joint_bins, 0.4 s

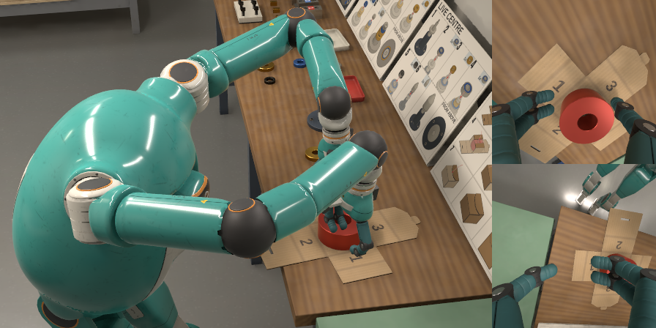R joints 120 46 -82 86 114 -88 -67, 491 -37 148, -13 8 -99, -66 74 15, 44, tips 0 -32 134, 12 30 131, -12 30 131. L joints 104 79 -79 123 -88 80 56, 438 215 74, 10 -1 -100, 97 -22 10, 83, tips 0 65 146, 12 -35 137, -12 -35 138. Torso joints 429. Base. Camera 659 -1282 1206, -23 79 -57, 96 27 -2

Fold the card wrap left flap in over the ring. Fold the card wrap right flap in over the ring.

118 89 131 75 122 122 74 89 128 125 122 128 133 129 128 133 129 114 160 129 145 113 113 115 122 128 110 125 128 125 130 128 125 130 128 128 128 128
